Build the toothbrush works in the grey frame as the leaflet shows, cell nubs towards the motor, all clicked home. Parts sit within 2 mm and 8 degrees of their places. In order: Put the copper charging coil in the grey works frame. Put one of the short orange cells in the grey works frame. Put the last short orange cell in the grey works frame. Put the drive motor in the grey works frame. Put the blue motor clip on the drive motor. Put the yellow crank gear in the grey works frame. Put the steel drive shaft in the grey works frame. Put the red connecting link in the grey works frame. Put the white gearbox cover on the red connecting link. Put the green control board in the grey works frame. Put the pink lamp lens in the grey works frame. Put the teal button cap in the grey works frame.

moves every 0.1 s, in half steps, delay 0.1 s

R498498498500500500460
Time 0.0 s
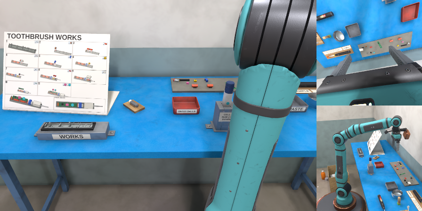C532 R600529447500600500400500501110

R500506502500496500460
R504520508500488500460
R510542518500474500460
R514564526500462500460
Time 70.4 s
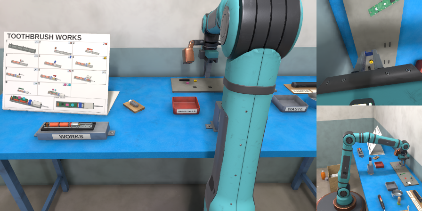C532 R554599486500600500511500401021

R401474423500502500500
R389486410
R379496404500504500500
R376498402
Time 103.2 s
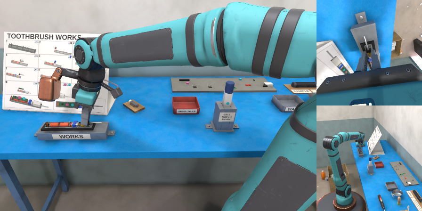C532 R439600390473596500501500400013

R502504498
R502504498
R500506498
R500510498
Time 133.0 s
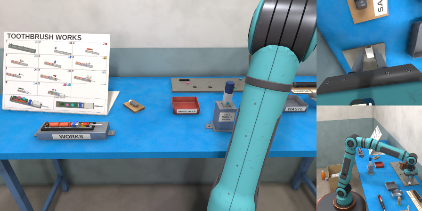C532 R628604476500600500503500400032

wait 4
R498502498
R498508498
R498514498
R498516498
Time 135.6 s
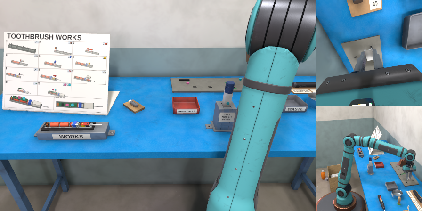C532 R619596472500600500503500400021

R366488436500502500500
R356496432
R352498431
R351498432
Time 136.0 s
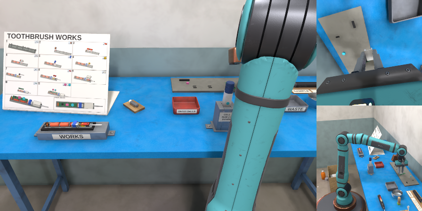C532 R595595461501600500502500400021

R353498432
R353498432
R353498432
R351498432
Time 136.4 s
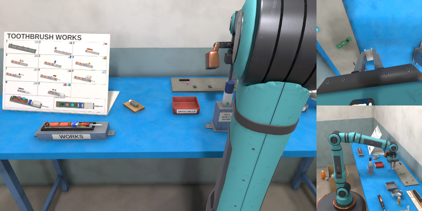C532 R569595449501600501502501400021

R353498432
R353498432
R353498430
R353498430
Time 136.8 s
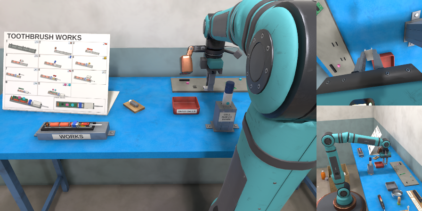C532 R543595437501600501502501400021

R353498432
R353498432
R353498432
R353498432498502502500
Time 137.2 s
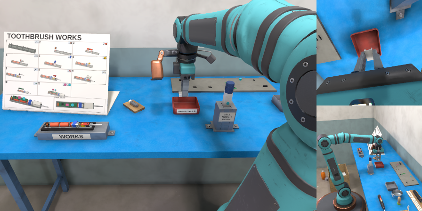C532 R517595425501600501502501400021

R351498432
R351498433
R352498432
R352498432
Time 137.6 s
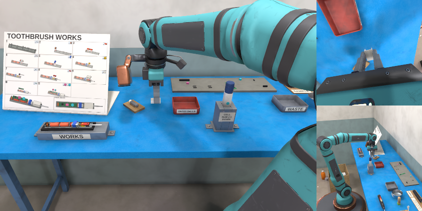C532 R491595413501600500501500400021

R352498432
R350498432
R352498432
R360498436
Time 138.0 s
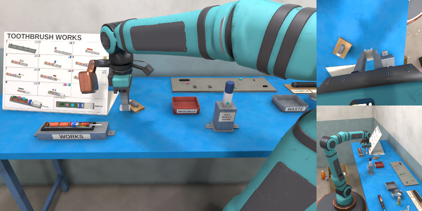C532 R465595401501600500501500400021

R372498440
R392498450
R412500458
R440508472
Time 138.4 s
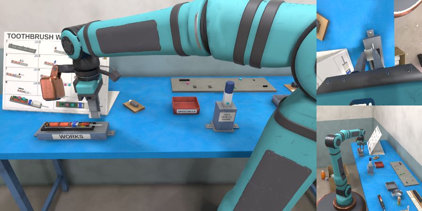C532 R445595392501600500501500400021

R462516484
R482516492
R494512496
hold
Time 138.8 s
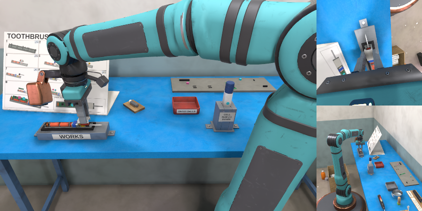C532 R440598390501600500501500400021

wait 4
R504498498
R506498498
hold
hold
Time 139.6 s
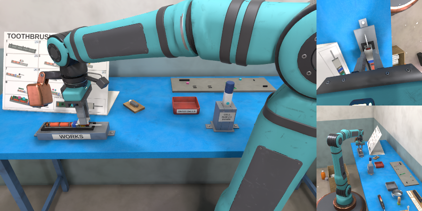C532 R440598390500600500501500400021

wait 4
R502500500
R502502500
R502506500
R502508498
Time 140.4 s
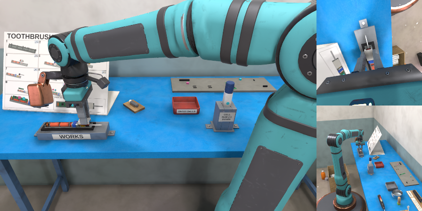C532 R440599390500600500501500400021

R502508498
R502508498
hold
R504504498
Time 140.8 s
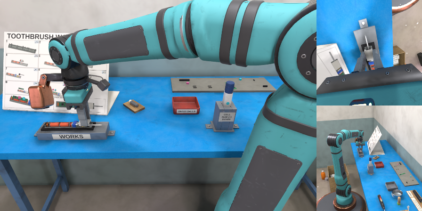C532 R440601390500600500501500400021

R502504498
R502508498
R500516498
R500524498
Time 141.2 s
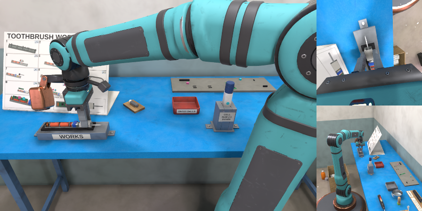C532 R440601390500600500501500400021

R500526498
R502524498
R502510498
R502496498
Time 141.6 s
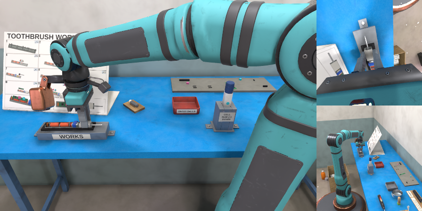C532 R440602390499600500501500400021

R502492498
hold
hold
hold
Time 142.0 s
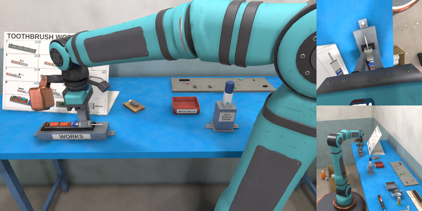C532 R440601390500600500501500400021

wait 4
R502500498
R502502498
hold
hold
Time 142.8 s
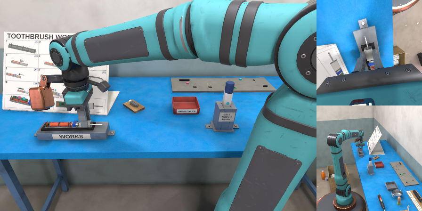C532 R440602390500600500501500400021

hold
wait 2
R502500498500500500510
R502500498500500500506
hold
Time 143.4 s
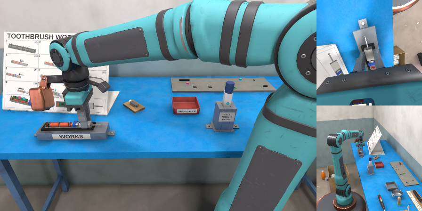C532 R440602390500600500501500400029

hold
R502488500
R502472500502502500500
R512464506502504500500
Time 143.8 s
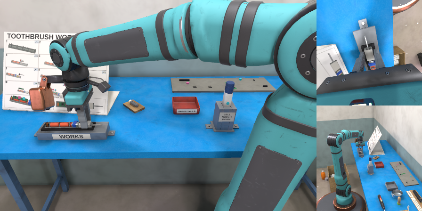C532 R440600390500600500501500400027

R532466514500510500500
R560476532500516500500
R587486548500522500500
R611494563500526500500
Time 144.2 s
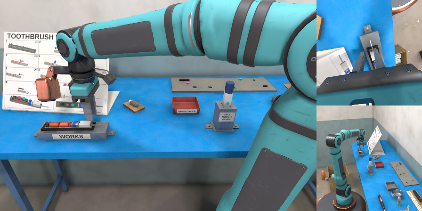C532 R449596395500600500492500400027

R628498574500530500500
R639498580502532500500
R641498582502534500500
R643498581502534498500
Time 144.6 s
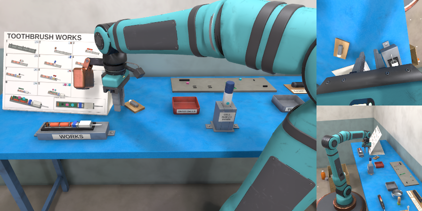C532 R472596409499600500473499404027

R641498582501534498500
R642498584501534497500
R643498584501534497500
R643498582501534497500
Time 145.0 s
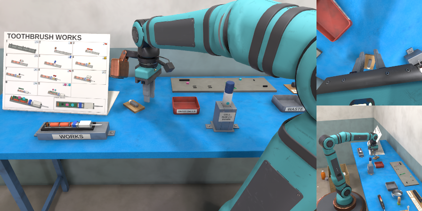C532 R497596424499600499454499411027

R642498582501534497500
R642498583502534499500
R642498583502534499500
R642498584502534496500
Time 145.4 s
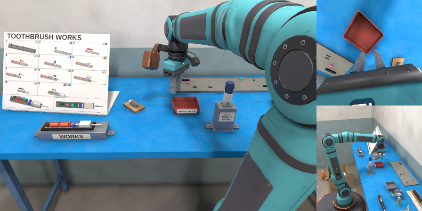C532 R521596439498600499436499423027

R641500583502534496500
R642500584502534496500
R642500583501534499500
R643498583500534497500
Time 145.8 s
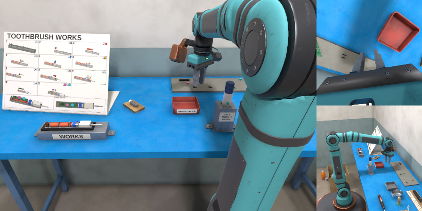C532 R546596453499600500421499438027

R642498582500534497500
R637500580500532497500
R627502575501530498500
R609510563501526498500
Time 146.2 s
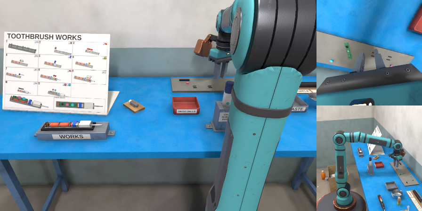C532 R570596468499600499411499455027

R587522550501522498500
R560534533501518498500
R533538520501512498500
R512532509501508498500
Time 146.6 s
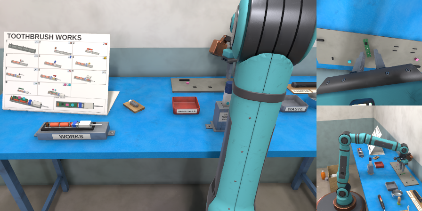C532 R583601475499600500406499466027

R502520501
R498512499
hold
hold
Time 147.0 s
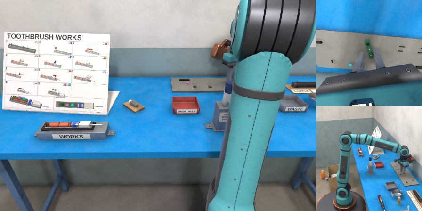C532 R583604475500600500405500468027

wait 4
R497496497
hold
hold
R498498499
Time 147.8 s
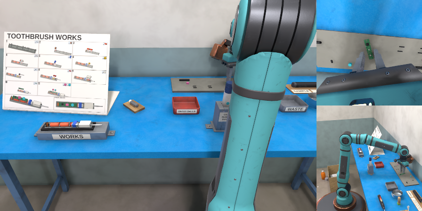C532 R583604475500600500405500468027

hold
hold
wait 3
R499508497500500500495
R499520497
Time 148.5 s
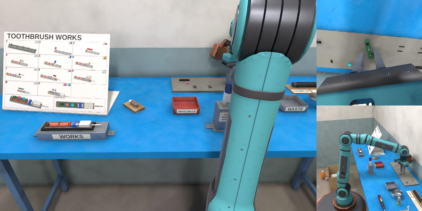C532 R583604475500600500405500468025

R499526497
R501522498
R499514497
R499510497
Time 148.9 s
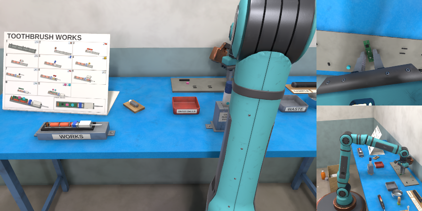C532 R583609475500600500405500468022

hold
hold
R498500499500500500478
hold
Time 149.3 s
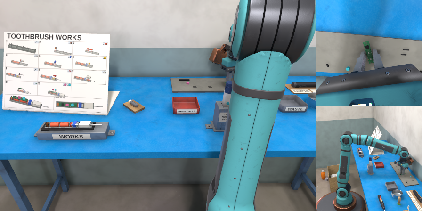C532 R583609475500600500405500468018

hold
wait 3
R501486498
R499468497500502500500
R490444492500508500500
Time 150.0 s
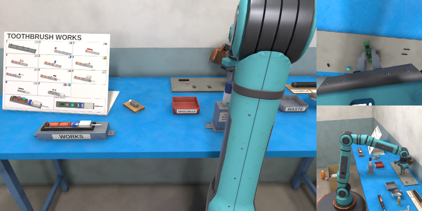C532 R583608476500600500405500468015

R475432485500516500500
R450434473501524498500
R424448459500530500500
R395468443500536500500
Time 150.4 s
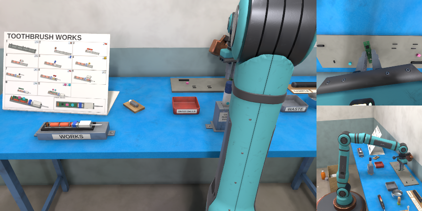C532 R576597472500600500402500481015

R374482434500540500500
R365492429500544500500
R361496428500544500500
R362498425500544502500
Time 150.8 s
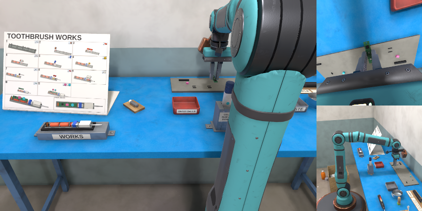C532 R553595460501600500400501506015

R361500427500544502500
R361498426500544502500
R361498426500544502500
R361498426501544502500
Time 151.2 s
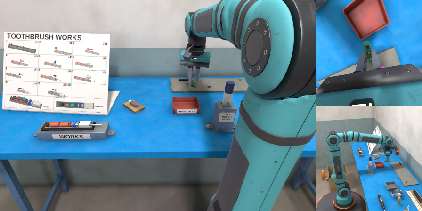C532 R528595447501600500406501533015

R362498425501544502500
R362500426499544503500
R362498427499544503500
R361498427499544503500
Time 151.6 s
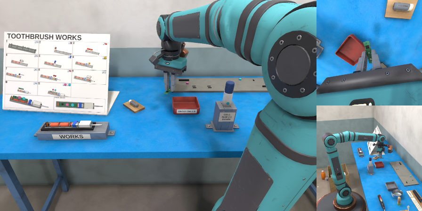C532 R504595434501600500418500557015

R361498426498544501500
R359500426498544501500
R360500428499544501500
R359498428500544503500
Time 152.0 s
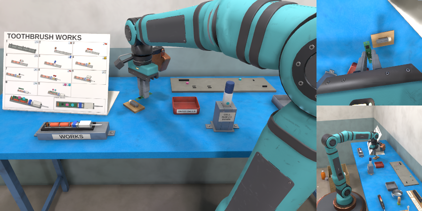C532 R479595421501600500437500577015

R361498427500544503500
R361498426499544502500
R360498426499544502500
R360498427499544502500
